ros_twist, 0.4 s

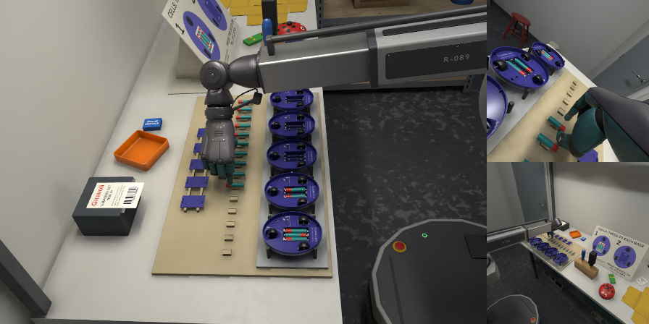R 709 83 50, 0 0 -100, 0 100 0, 8, tips 15 29 122, 15 67 123, 6 37 87, -9 31 79, -18 33 70. Base. Camera 546 790 778, 13 -71 -69, -99 -8 -10

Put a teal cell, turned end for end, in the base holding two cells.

twist: {linear: {x: -0.018, y: 0.012, z: -0.044}, angular: {x: 0.01, y: 0.01, z: -0.02}}
gripper: {position: 0.004}
thumb: {thumb_x: 0.000, thumb_y: 0.007, thumb_z: 0.000}
index: {index_x: 0.000, index_y: -0.007, index_z: 0.000}
middle: {middle_x: 0.000, middle_y: 0.000, middle_z: 0.000}
ring: {ring_x: 0.000, ring_y: 0.000, ring_z: 0.000}
little: {little_x: 0.000, little_y: 0.000, little_z: 0.000}
cmd_vel: {linear: {x: 0.000, y: 0.000}, angular: {z: 0.000}}
